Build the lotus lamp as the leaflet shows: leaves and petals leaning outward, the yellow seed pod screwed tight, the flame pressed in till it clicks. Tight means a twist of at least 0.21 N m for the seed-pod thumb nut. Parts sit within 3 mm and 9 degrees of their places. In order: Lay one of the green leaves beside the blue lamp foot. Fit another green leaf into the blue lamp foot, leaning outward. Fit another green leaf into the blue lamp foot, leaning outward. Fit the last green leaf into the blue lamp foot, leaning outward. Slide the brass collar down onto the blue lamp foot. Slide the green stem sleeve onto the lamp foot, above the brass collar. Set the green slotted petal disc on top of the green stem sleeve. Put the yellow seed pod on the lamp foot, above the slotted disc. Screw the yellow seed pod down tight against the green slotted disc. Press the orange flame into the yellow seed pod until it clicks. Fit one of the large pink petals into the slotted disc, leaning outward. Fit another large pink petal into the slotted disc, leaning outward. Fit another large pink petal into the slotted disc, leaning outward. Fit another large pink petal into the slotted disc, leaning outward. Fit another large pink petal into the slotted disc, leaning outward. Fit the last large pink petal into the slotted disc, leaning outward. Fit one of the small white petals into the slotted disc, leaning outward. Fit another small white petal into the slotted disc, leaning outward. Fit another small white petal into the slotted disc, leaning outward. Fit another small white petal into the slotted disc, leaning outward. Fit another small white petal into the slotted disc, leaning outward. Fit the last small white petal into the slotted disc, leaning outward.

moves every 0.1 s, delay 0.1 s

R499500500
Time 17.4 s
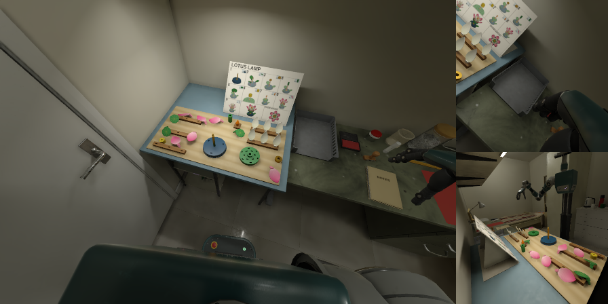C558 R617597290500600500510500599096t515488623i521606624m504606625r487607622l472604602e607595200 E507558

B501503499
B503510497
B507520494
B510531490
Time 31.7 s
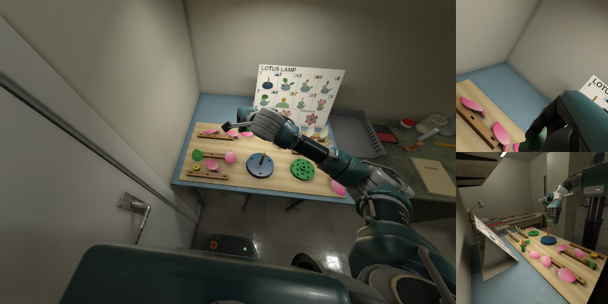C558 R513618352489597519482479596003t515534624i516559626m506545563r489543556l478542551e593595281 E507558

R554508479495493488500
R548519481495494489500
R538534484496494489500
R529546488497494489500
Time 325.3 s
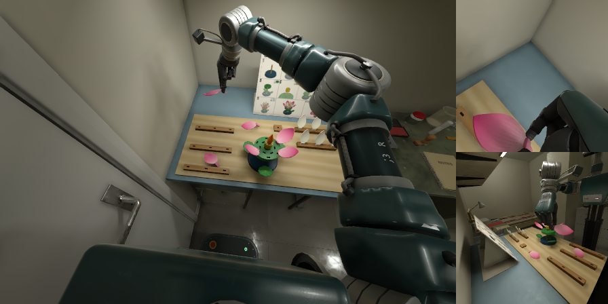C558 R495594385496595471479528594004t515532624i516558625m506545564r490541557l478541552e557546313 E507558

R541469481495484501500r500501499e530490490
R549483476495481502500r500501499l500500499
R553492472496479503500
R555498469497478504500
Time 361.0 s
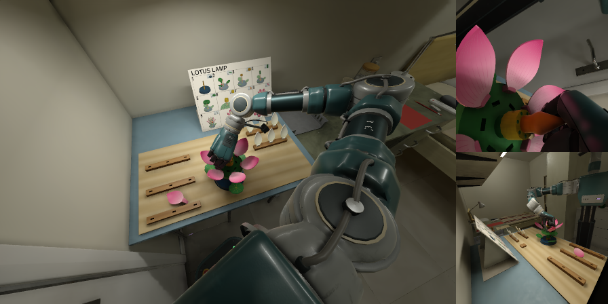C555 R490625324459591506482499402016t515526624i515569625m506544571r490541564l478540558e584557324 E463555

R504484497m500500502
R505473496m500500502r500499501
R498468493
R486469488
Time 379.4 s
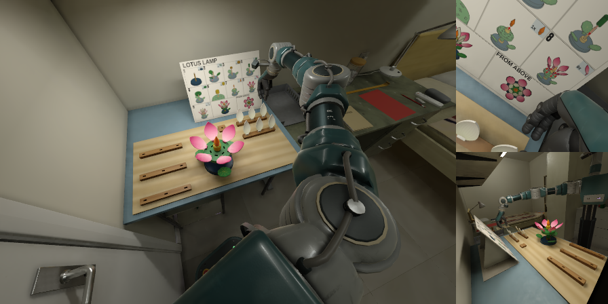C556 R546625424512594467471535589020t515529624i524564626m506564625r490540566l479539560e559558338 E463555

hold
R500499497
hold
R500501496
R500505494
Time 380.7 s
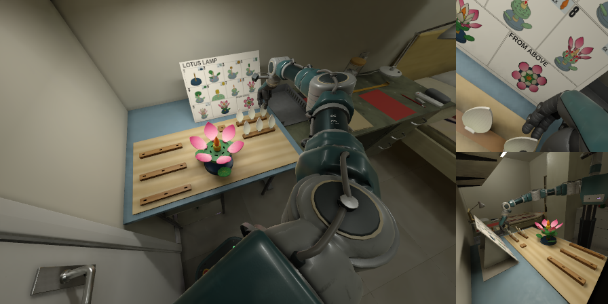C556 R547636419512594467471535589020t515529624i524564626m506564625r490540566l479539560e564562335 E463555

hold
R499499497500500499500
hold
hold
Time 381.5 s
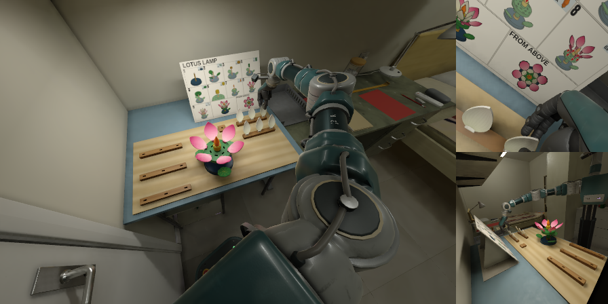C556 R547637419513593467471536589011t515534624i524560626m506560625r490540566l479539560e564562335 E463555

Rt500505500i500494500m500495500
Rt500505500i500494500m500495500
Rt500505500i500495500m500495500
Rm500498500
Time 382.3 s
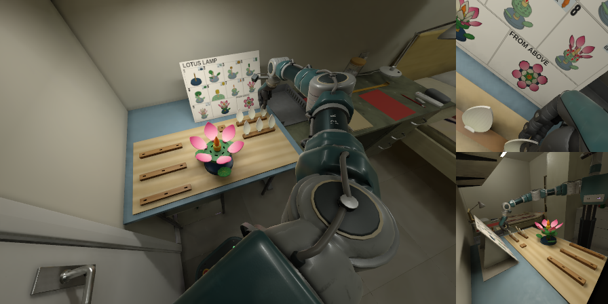C556 R547637419513593467471535589000t515540624i524552626m506553625r490540565l479539558e564562335 E463555

Ri498492497m499494497r500500497l501501497
Rr500500497
Rr500500497l501501498
Rr500500497l500500498
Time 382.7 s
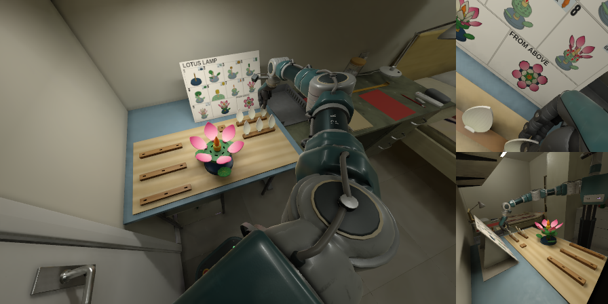C556 R547637419513593467471535589000t515540624i524552626m506552625r490540561l479540555e564562335 E463555

hold
R500497497t502514495r500501497l500500498
R500492497
R499484497501497500500
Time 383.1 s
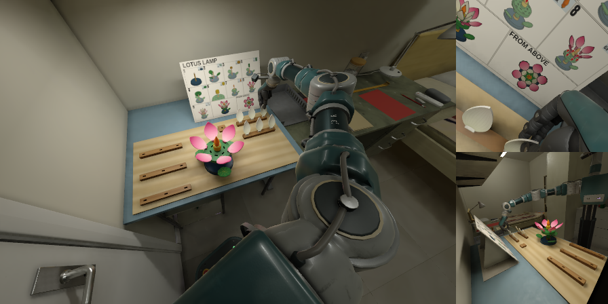C556 R547636419513593467471535589000t515540624i524552626m506552625r490541558l479540552e564562335 E463555

R496472494501490500500r499501499l500501499e506488499
R494461491500481501500
R492452487500470501500
R490448483500461501500r500502499l500501499
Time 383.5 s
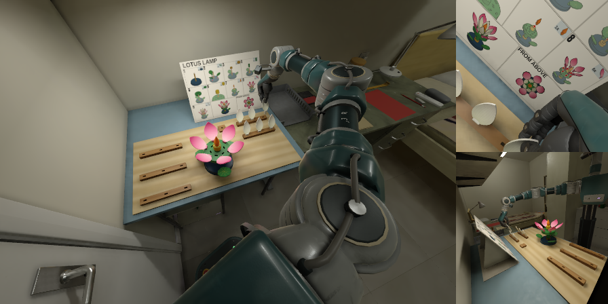C556 R546624417519594471453534582000t515541624i524552626m506552625r490542557l478541551e568557334 E463555

R489445481500456501500
R488447479500453502500
R486452475500452502500e499488501
R483462469499452502500e501489498
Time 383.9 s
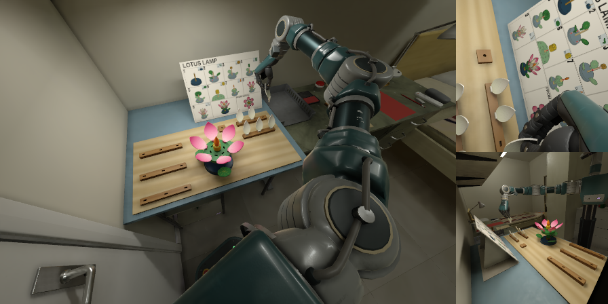C556 R541601410531595489413532536000t515541624i524552626m506552625r490543556l478542550e572552332 E463555

R479475461499452502500e505493497
R476487453499452502500
R473494448498452501500
R472499446498452501500
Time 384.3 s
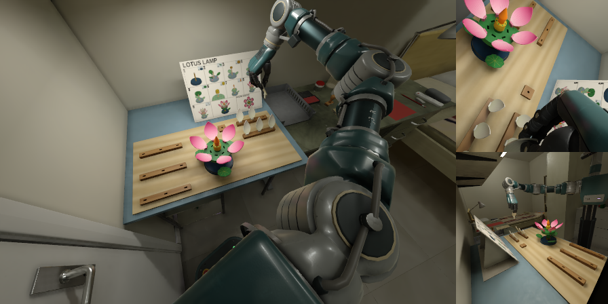C556 R532592394528595512409530470000t515541624i524552626m506552625r490543556l478542550e576548329 E463555

R471501446497452502500
R472500446497452502500
R472500446497452501500
R472500447497452501500e495497503
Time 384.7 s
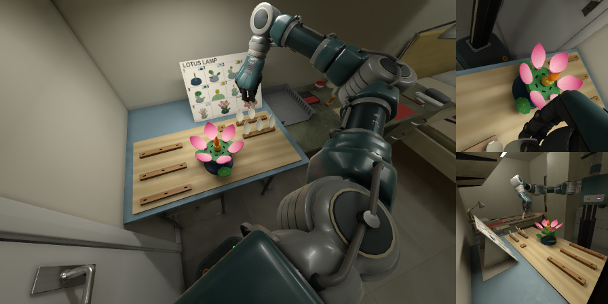C556 R520592373513596525451528418000t515541624i524552626m506552625r490543556l478542550e579550327 E463555

R472500448497452501500
R472501448497452500500
R472506449498452500500
R474512453498453500500
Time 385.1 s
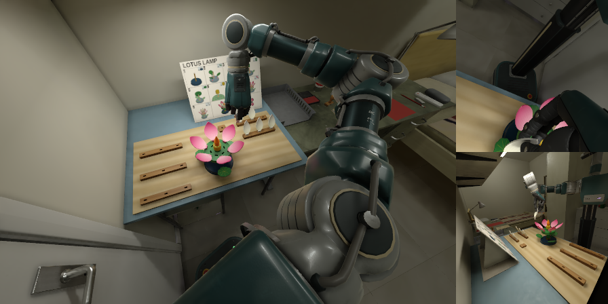C555 R508592351494597525517526405000t515541624i524552626m506552625r490543556l478542550e576549330 E463555

R477521459498457499500
R481528467498463499500e482503510
R487530477498474500500i498492497m500495498
R493525486499485500500
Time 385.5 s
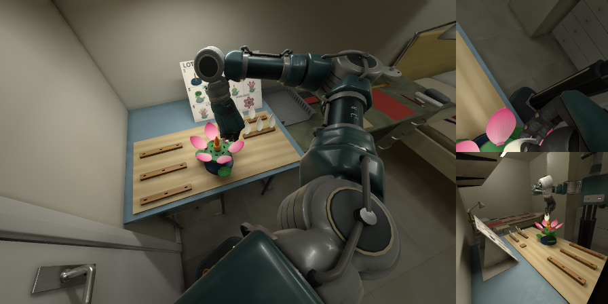C555 R499601335482597516567524430000t515541624i524552626m506552625r490543556l478542550e568550334 E463555

R497518492499493500500
R499511496
R500505498
hold
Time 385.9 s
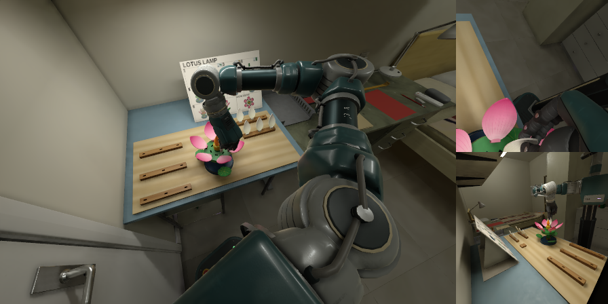C555 R498609333481597513574523437000t515541624i524551626m506552625r490543556l478542550e565552336 E463555

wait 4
R500500500
hold
hold
hold
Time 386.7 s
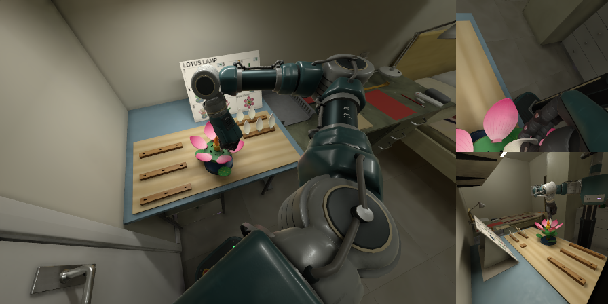C555 R498609333480597513574523436000t515541624i524551626m506552625r490543556l478542550e565552336 E463555

R500500498501501498500
R501501497501501496500
R501503497
R500504498
R500504499500500499500
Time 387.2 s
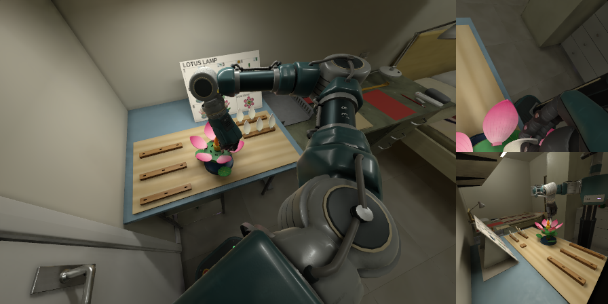C555 R499610333484598514574521436000t515541624i524551626m506552625r490543556l478542550e564552336 E463555

R500504499
R499503498500500500500
hold
hold
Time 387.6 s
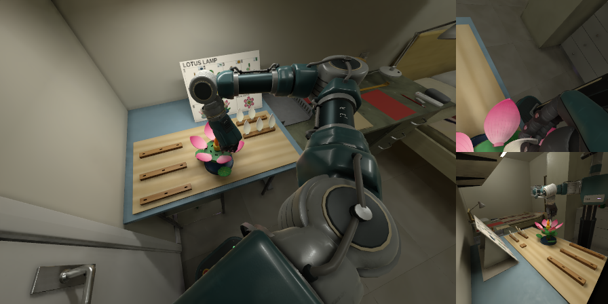C555 R498611333485598513574520436000t515541624i524551626m506552625r490543556l478542550e564553336 E463555

R500499499
hold
R500501499
R500503498
R500505498
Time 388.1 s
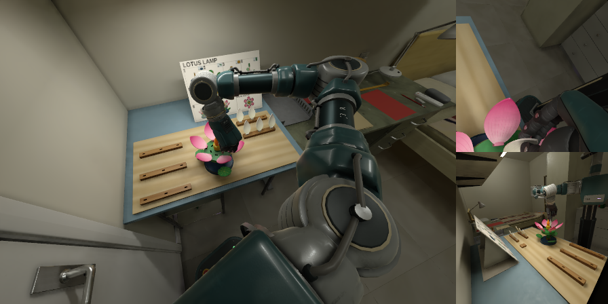C555 R498612333485598513574520436000t515541624i524551626m506552625r490543556l478542550e564553336 E463555

R500505498
R500503499
hold
R500500498
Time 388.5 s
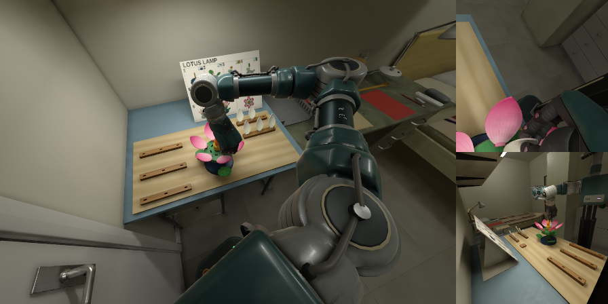C555 R499614333485598513574521436000t515541624i524551626m506552625r490543556l478542550e564554336 E463555

hold
Rt502511496m500496498
hold
Rt501506498i499496499m500498499
Rt500501500i500501500m499500500
Rt500499500m500501500
Rt500499500i500502500m500502500
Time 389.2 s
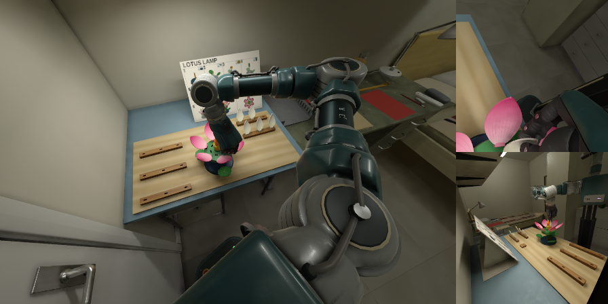C555 R499614333485598513574520436000t515540624i524552626m506553625r490543556l478542550e564554336 E463555

Rt500498500i500502500m500502500
Rt500497500i500503500m500503500
Rt500492500i500510500m500508500r500498504l500499503
Rt500492500i500510500m500509500r500499503
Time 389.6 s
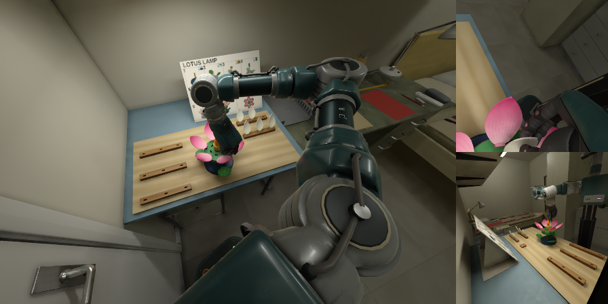C555 R499614333485598513574520436004t515537624i524555626m506556625r490543556l478542551e564554336 E463555

Rr500498507l501498506
Rr500500504l501499503
Rr500500504l501498503
Rr500500502l501499503
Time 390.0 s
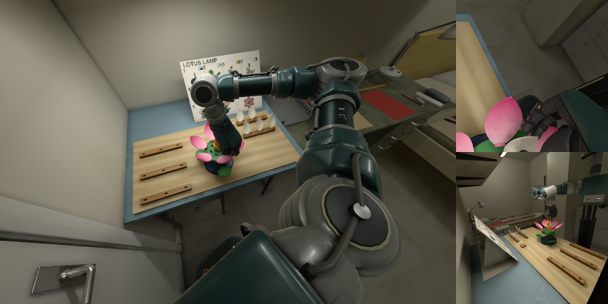C555 R499614333485598513574520436019t515530624i524564626m506564625r490541562l479540556e564554336 E463555

Rr500500502
Rr500500502
R500495498r500499501l500500501
R501489498r500499501
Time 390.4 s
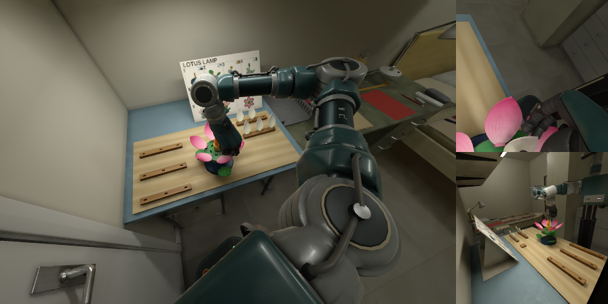C555 R499614333485598513574520436020t515530624i524564626m506564625r490541565l479539559e564554336 E463555

R503480498500502500500
R505471499500505500500
R509470503501512500500
R514478510501523500500
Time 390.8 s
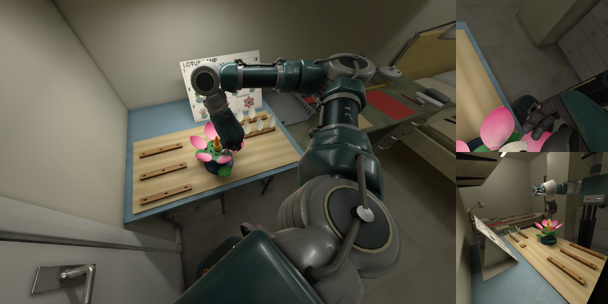C555 R500604333485598514570521432020t515530624i524564626m506564625r490540566l479539559e566552335 E463555

R518490518501534500500e524497487
R521501525501542501500e528501484
R523508529502547501500e528503482
R524510530502549500500
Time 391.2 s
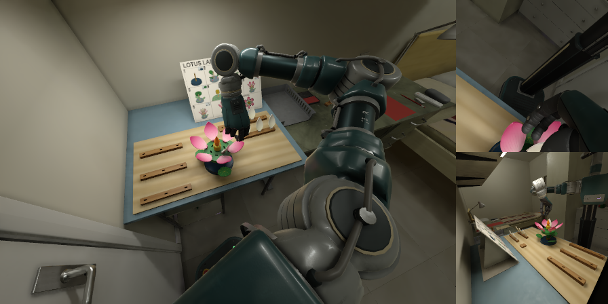C555 R509602342494598521526522406020t515530624i524564626m506564625r490540566l479539559e575551330 E463555

R523509530502549499500
R522509530503549499500
R523509531503549499500
R523508531503549499500
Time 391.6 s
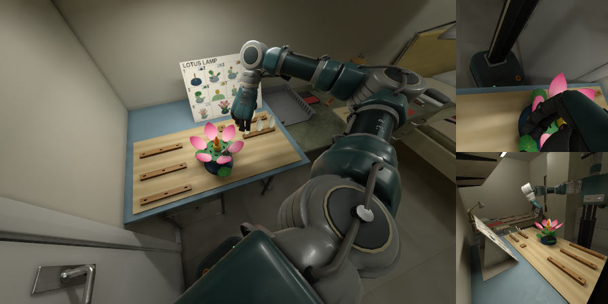C555 R519606356512597522457525413020t515530624i524564626m506564625r490540566l479539559e585553323 E463555

R523508531503548498500
R523508532503548498500
R523509532502549498500
R524509532502549498500
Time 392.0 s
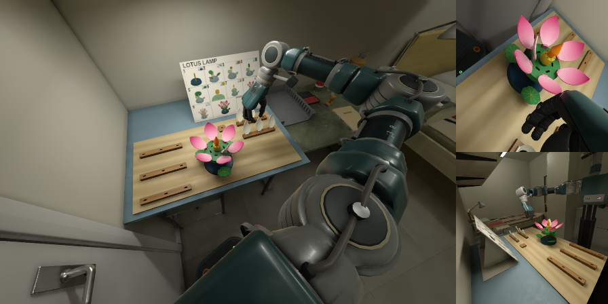C555 R530610370527596509411529465020t515530624i524564626m506564625r490540566l479539559e590554318 E463555

R524508533502549497500
R524507533502549497500
R524508533501549498500
R525508533501549498500
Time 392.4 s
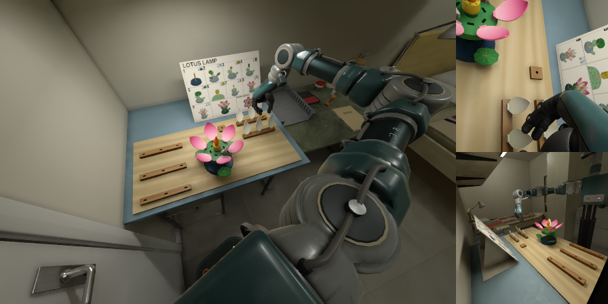C555 R540614384530595488411532533020t515530624i524564626m506564625r490540566l479539559e592554316 E463555

R524509532500547497500
R523510529500544497500
R519513524501537498500
R514516517501527499500
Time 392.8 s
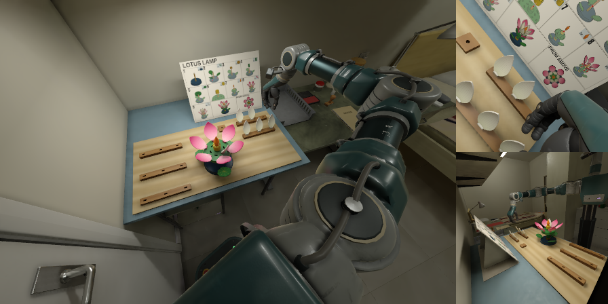C556 R550618397518594470453535581020t515530624i524564626m506564625r490540566l479539559e590555318 E463555

R507516509500516499500
R502513503
R500508499
hold
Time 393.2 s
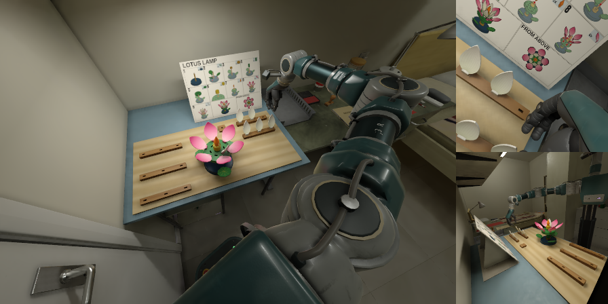C556 R553625401512593467471536589020t515530624i524564626m506564625r490540566l479539559e587556321 E463555

Re499494501
hold
hold
Re499496501
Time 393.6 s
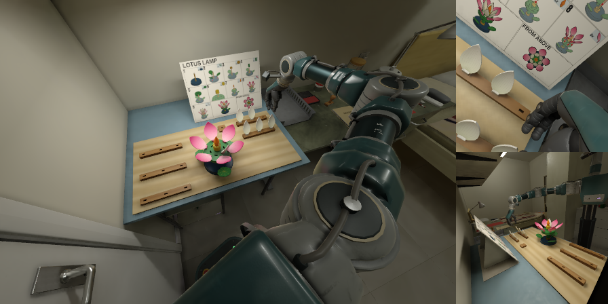C556 R553625401512594467470535589020t515530624i524564626m506564625r490540566l479539559e587556321 E463555

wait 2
R500504496
R501510494
R502517491500501499500
R502520490
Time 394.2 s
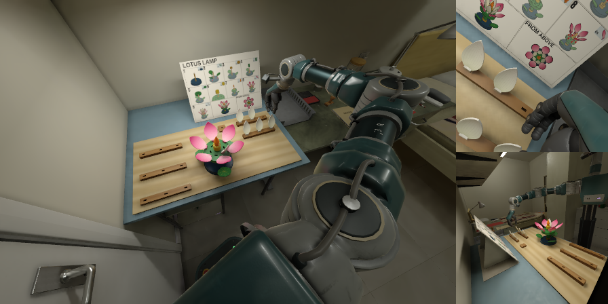C556 R553628400512594467470535589020t515530624i524564626m506564625r490540566l479539559e587556321 E463555

R502518491
R502514493
R501509495
R500505497
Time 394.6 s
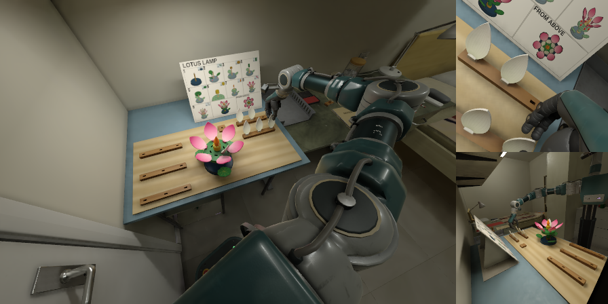C556 R554636397513593467471536589020t515530624i524564626m506564625r490540566l479539559e588557320 E463555

R500502498
R500500498
hold
hold
hold
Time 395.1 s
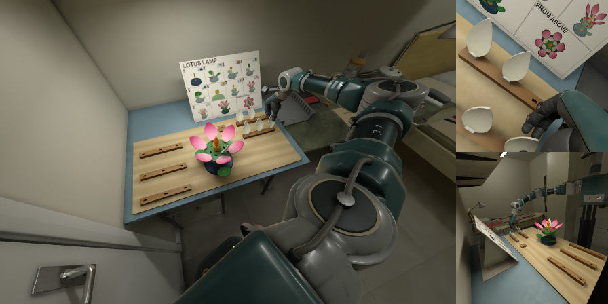C556 R554637397513593467471536589020t515530624i524564626m506564625r490540566l479539559e588557320 E463555

Rt500503500i499496500m500497500
Rt500505500i499493500m500495500
Rm500495500
Rt500505500i500493499m501495500
Rt500504500i500493500m501495500
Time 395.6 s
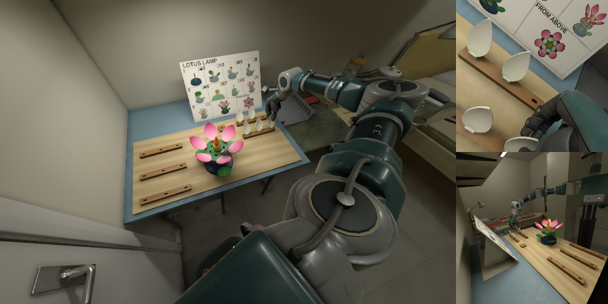C556 R554637397513593467471536589010t515534624i523558626m506559625r490540566l479539559e588557320 E463555

Rt500504500i500494500m500495500
Rt500504500m500494500
Rt500505500i500497499m500495500
Rt500503499i500496499m500499499
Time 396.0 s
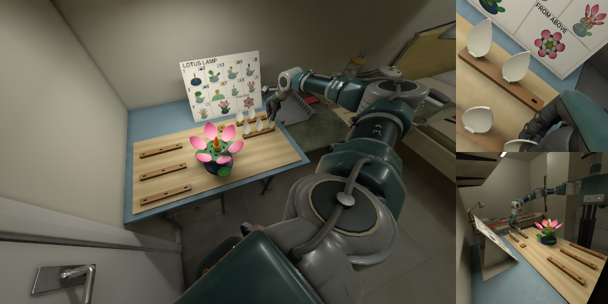C556 R554637397513593467471536589000t515538625i524552626m507553626r490540566l479539559e588557320 E463555

Rt500508497i499494498m499498498r500500498l500501498
Rt501512495i498492497m499496497r500500497l501500497
Rr500500497l501500497
Rt501513495i498492497m500495497r500500497l501501497
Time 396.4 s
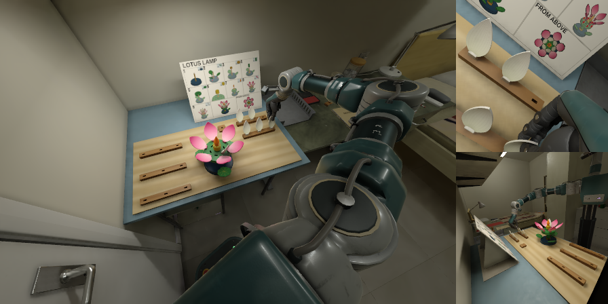C556 R554637397513593467471536589000t515539624i524550626m506552625r490540563l479539557e588557320 E463555

R499498498501500500500t501513495m500495498r500500497l501500497
Rt501514495i497492497r500500497l500500498
Rr500500497l500500498
Ri497491497r500501497l500501498
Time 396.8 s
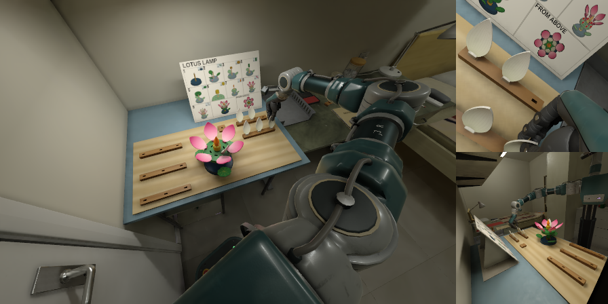C556 R554637397513594467471535589000t515539624i524550626m506552625r490540560l479539554e589557319 E463555

Rt502514495
R500499499l500501499
R500495499t502515495r499501499l500501499
R500488498
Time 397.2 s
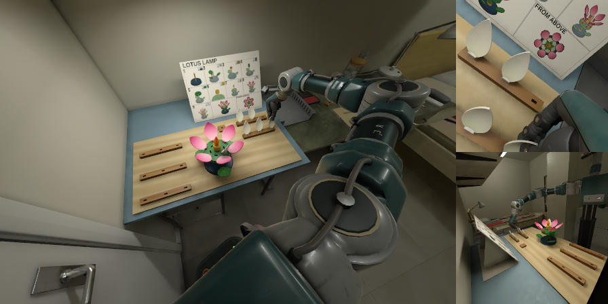C556 R554637397513594467471535589000t515539624i525549625m506551625r490541557l479541552e589557319 E463555

R499474498
R499459498i497493497r500501499l500501499
R499447498
R497441497
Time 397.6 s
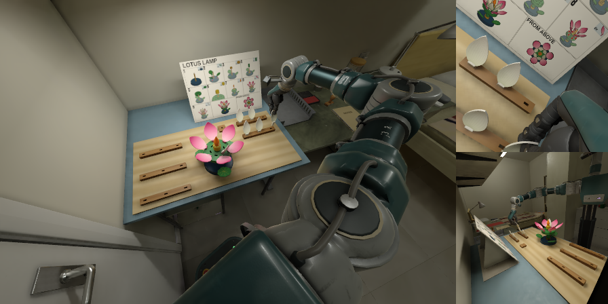C556 R554624397513594468471535589000t515539624i524548625m506552625r490542556l478542551e591556318 E463555

R494439494499498500500
R492438491499494500500
R488439487500486501500
R484440484500475501500
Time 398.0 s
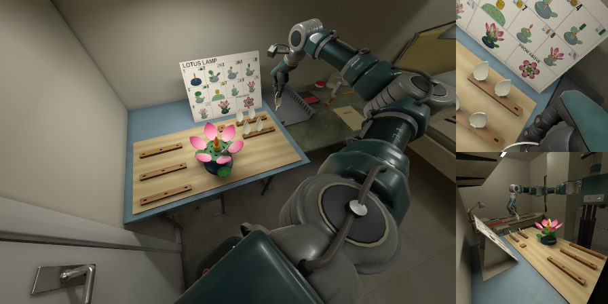C556 R552598395514594469466535587000t514538624i523548625m506552625r490542556l478542551e592553316 E463555

R481445480501466501500
R476454475501460501500t504516494i499496498r500501500
R469468468501456501500
R462482462500455502500
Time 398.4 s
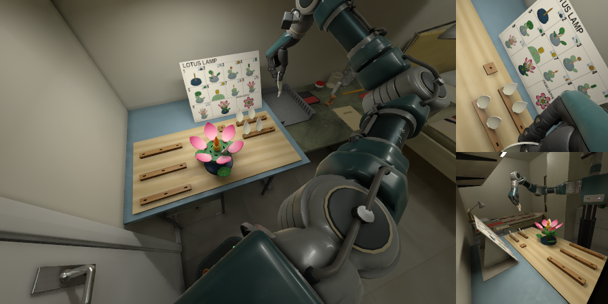C555 R543577386526595481426532560000t514538624i524548625m506552625r490543556l478542551e590552318 E463555

R458492456500455502500
R456498453500455502500e496498503
R455500452499455502500e493497506
R454500451498455502500e488496509
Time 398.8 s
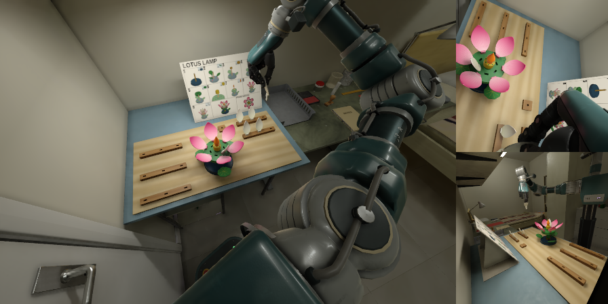C555 R526574369530595502405530501000t515538624i524548625m506552625r490543556l478542551e589551319 E463555

R454501451498455502500
R455500452498455503500
R456503453498455502500
R457507454498455502500
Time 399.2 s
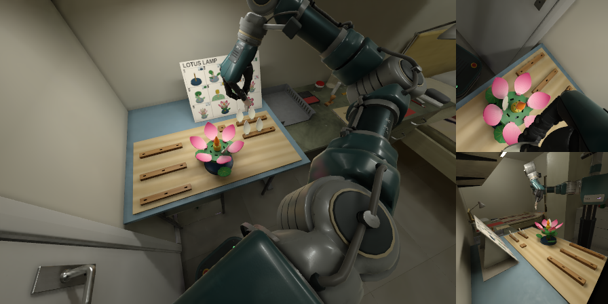C555 R507573350520596518424527442000t515538624i524548625m506552625r490543556l478542551e583549325 E463555

R461516458497458502500
R465527463497462501500e471503517
R472538470498470501500e476508513
R480548478499480501500e487512507
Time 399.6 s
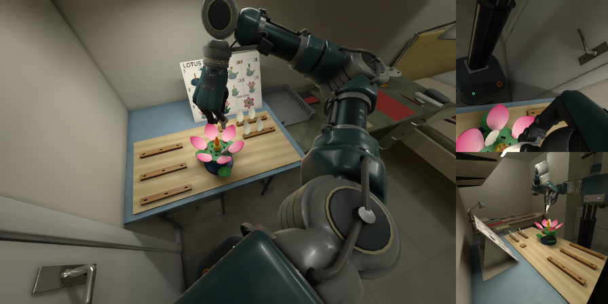C555 R492582333506597524469525408000t515539624i524548625m506552625r490543556l478542551e570550333 E463555

R488553486499489501500
R494551493
R497541496
R499528498t505517494
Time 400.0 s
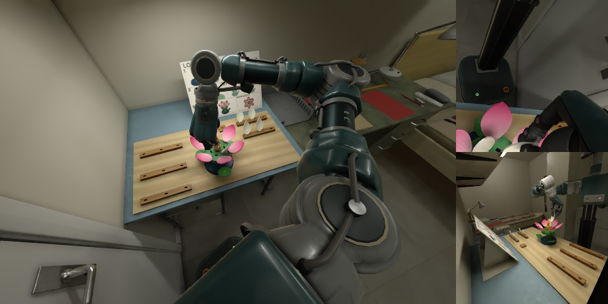C555 R487603329502597523482523404000t515539624i524548625m506552625r490543556l478542551e566556335 E463555

R499515498
R500506499
R500501499
hold
